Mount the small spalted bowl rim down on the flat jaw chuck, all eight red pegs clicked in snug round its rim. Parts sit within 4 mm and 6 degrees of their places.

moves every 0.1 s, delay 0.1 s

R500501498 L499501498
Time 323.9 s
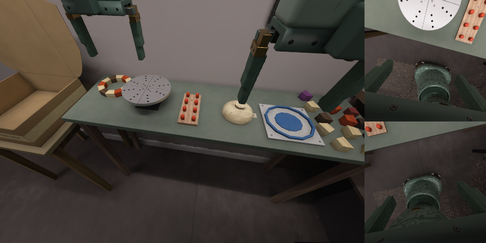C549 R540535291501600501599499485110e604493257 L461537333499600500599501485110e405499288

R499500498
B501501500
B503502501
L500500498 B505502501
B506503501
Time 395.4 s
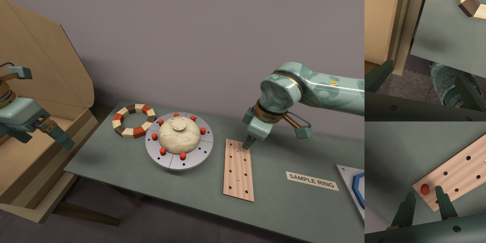C549 R555596312500600500440500420036e614533266 L417573296499600500599501485110e363535246

hold
hold
R501505499
R502510499
R501513498
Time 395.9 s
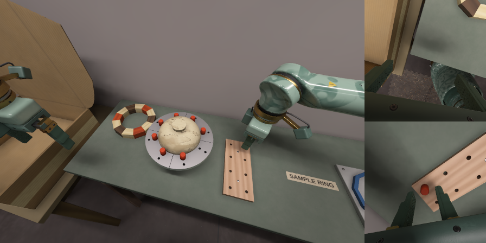C549 R555598312500600500440500420036e614534266 L417573296499600500599501485110e363535246

R500513498
R500509498
R500505499
hold
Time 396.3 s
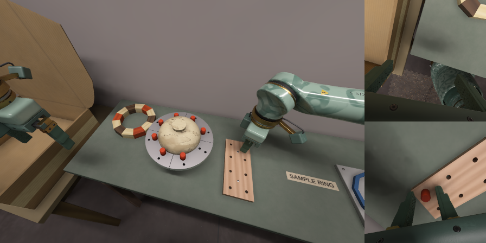C549 R556602312500600500440500420036e614536266 L417573296499600500599501485110e363535246

hold
R499500498500499500464
hold
R500500498
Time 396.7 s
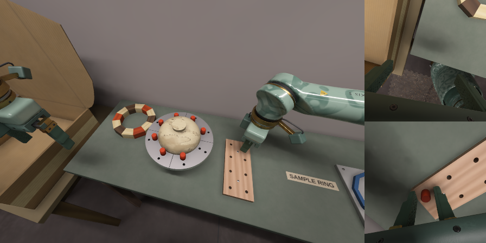C549 R556602312500600500440500420017e614536267 L417573296499600500599501485110e363535246

hold
R500498498
R499490498
R496480498
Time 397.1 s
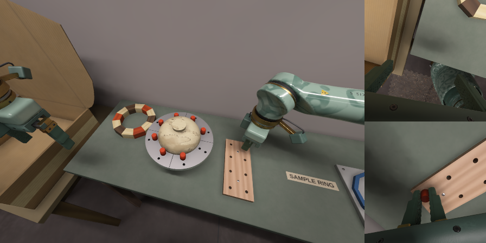C549 R556601311500600500440500420014e614536266 L417573296499600500599501485110e363535246

R485470495
R472464491
R462466488
R456471486
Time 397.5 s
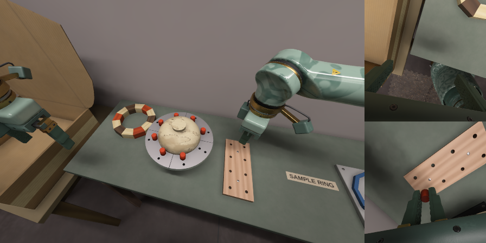C549 R547588309500600500440500420014e611530269 L417573296499600500599501485110e363535246

R453478485
R451482484
R453490485
R458498487
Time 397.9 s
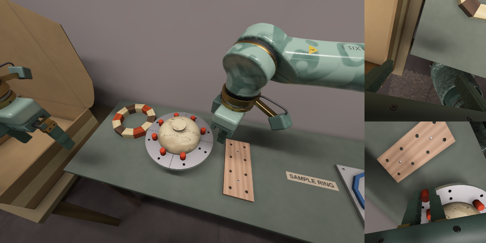C549 R527578304500600500440500420014e598524278 L417573296499600500599501485110e363535246

R468504490
R480507493
R490505495
hold
